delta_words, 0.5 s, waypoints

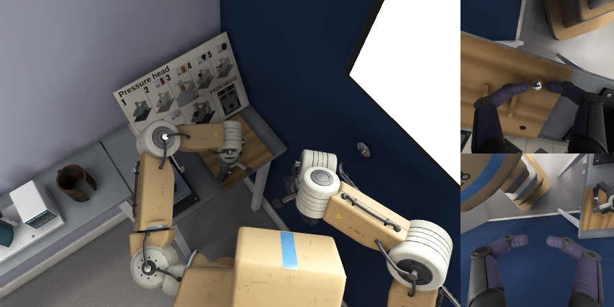R 170 950 282, -1 100 -4, -45 3 89, 28, tips 0 -23 130, 0 22 131. L -4 1237 489, 0 100 0, -58 0 -82, 27, tips 0 22 130, 0 -21 131. Base. Camera 2080, 0 91 41, 100 0 0

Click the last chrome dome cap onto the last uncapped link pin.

R right 0 open 1t500500500i500500500 L down 1 tipaway 0 close 12t500493500i500505500 B500500500
